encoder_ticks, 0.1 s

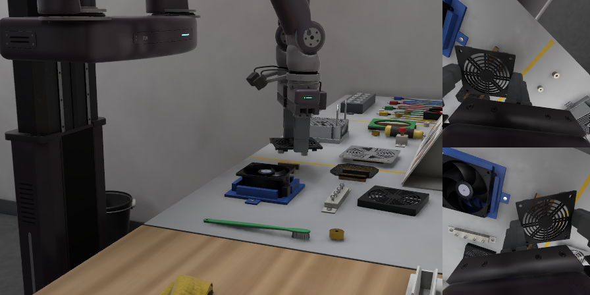R joints -36 52 31 69 -2 28 11, 418 70 890, 0 -2 -100, -45 89 -2, 0. L joints -4 48 22 112 8 -3 22, 364 171 889, 0 1 -100, -44 90 0, 0. Torso joints 835. Base. Camera 722 -1064 1163, -38 89 -23, 92 39 0
1635,2642,2405,2834,2028,2365,2173,0,2006,2598,2300,3323,2138,2017,2300,0,835,0,0,2048

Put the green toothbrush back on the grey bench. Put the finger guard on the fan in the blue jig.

1675,2572,2437,2903,2053,2333,2173,0,1942,2577,2277,3326,2088,2056,2351,0,835,0,0,2048
